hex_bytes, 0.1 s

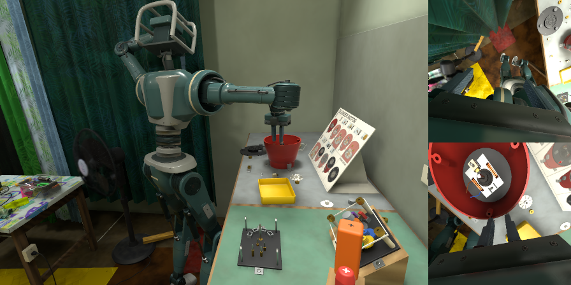R 272 371 1139, 0 100 0, 79 0 -61, 24. L -214 18 1500, 0 100 0, 69 0 -73, 110. Base. Camera 541, -2 30 95, 100 8 0

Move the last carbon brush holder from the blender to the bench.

8E07D87E68027FF70AC8A800800800800800800000800800800
